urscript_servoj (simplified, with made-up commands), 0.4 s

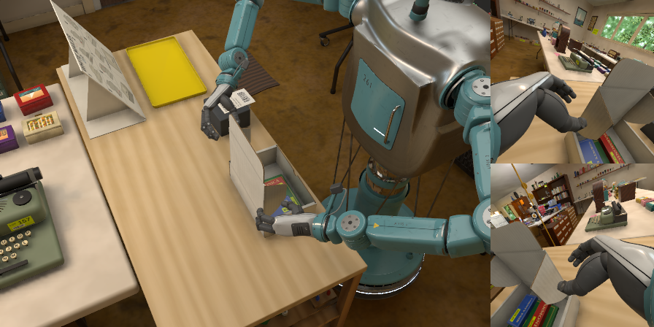R joints 91 62 -112 108 123 2 25, 524 -146 930, 0 86 -50, 100 -1 -1, 47, tips 15 16 124, 21 77 125, 4 77 125. L joints 89 61 -108 106 -3 2 151, 527 146 930, -2 -87 -50, -100 2 1, 47, tips 15 -16 124, 21 -78 125, 4 -78 125. Torso joints 276. Base. Camera 877 734 1899, -28 -59 -76, -90 43 -1
right: servoj([1.5960, 1.0758, -1.9527, 1.8866, 2.1515, 0.0329, 0.4447])
right: rq_move(131)
right: set_thumb([0.015, 0.016, 0.124])
right: set_index([0.021, 0.077, 0.125])
right: set_middle([0.004, 0.077, 0.125])
left: servoj([1.5526, 1.0715, -1.8924, 1.8523, -0.0493, 0.0290, 2.6285])
left: rq_move(130)
left: set_thumb([0.015, -0.016, 0.124])
left: set_index([0.021, -0.078, 0.125])
left: set_middle([0.004, -0.078, 0.125])
set_torso([0.276])
set_base([0.000, 0.000, 0.0000])

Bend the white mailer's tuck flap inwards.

right: servoj([1.5402, 1.0977, -1.8801, 1.8783, 2.1278, -0.0050, 0.4455])
right: set_index([0.021, 0.078, 0.125])
right: set_middle([0.004, 0.078, 0.126])
left: servoj([1.5559, 1.0814, -1.8944, 1.8431, -0.0481, 0.0490, 2.6256])
left: rq_move(131)
left: set_middle([0.004, -0.077, 0.125])
